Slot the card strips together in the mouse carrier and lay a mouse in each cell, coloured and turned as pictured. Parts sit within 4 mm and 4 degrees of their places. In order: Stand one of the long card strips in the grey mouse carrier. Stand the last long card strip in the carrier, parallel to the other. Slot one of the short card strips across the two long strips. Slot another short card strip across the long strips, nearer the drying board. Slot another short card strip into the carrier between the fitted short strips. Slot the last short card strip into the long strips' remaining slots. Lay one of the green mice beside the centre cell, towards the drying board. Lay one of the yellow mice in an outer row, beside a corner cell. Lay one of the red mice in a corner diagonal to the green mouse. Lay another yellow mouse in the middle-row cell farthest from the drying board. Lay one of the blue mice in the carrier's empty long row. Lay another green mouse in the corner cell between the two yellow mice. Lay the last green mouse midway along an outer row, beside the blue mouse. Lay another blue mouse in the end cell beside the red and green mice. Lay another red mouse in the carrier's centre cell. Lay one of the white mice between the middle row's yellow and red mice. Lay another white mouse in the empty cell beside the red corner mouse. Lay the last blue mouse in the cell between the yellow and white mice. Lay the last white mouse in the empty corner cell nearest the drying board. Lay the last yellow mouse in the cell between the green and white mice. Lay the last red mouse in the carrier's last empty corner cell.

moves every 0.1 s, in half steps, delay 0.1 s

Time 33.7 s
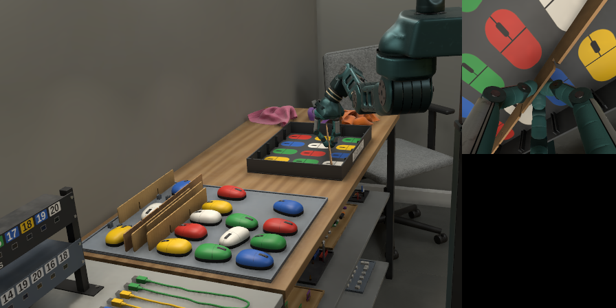C519 R575662741500600500600500491001t500489652i507504651m494504652e594607674

Ri478487484
R499496498
R500488500i479488484m523486481
R500474500
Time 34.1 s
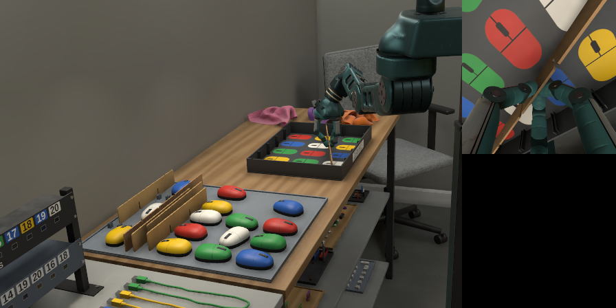C519 R575662741500600500600500491000t500490652i506504651m494503652e594608674

R500456500
R499444498
R499436498
R500448500
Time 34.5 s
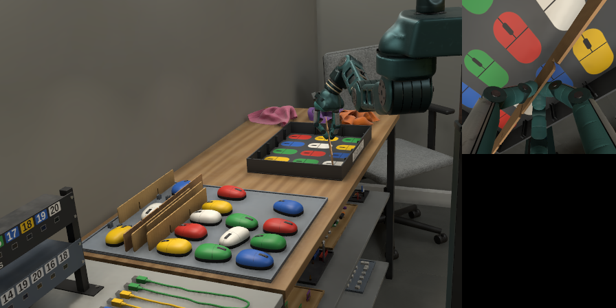C519 R575653741500600500600500491000t500490652i506504651m494503652e594605675

R500474500
hold
hold
R499502504501512502500
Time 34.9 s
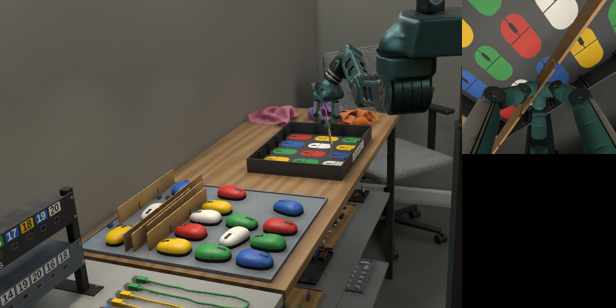C519 R575646741500600500600500491000t500490652i506504651m494503652e594602675

R499502509503524503500m522486482
R499504509503528503500m522486482
R499504509501528502500m522486482
R497504509501528502500m522486482
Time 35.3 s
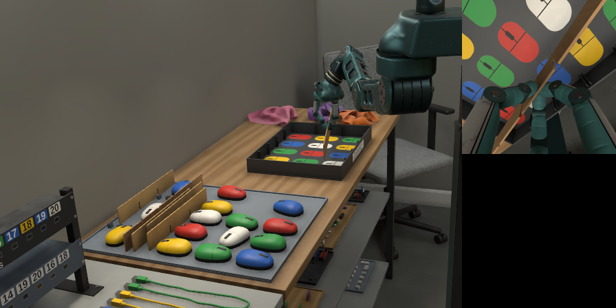C519 R574647743499600501597502477000t500490652i506504651m494503652e594606674

R497504509503526501500m522486482
R497502505503516501500m522485482
Rm522485482
Rm522485482
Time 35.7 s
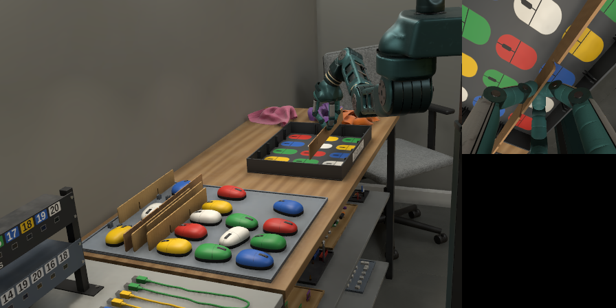C519 R574648745498600502592503460000t500490652i506504651m494503652e593610673

Rt500522486m522485482
Rm522485482
R500504500m522485482
R500508500m522485482
R500510500m521485482
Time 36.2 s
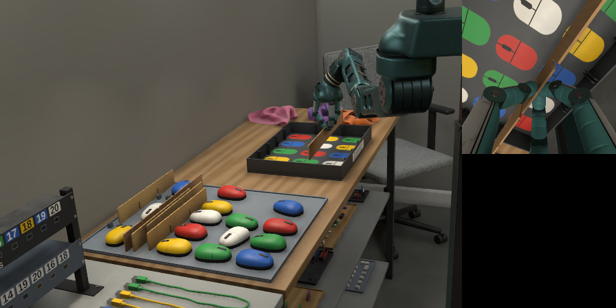C519 R574648745498600502592503460000t500490652i506504651m494503652e593610673

R500510500m521485482
R500510500m521485482
R499510498m521485482
R499508496m521485482
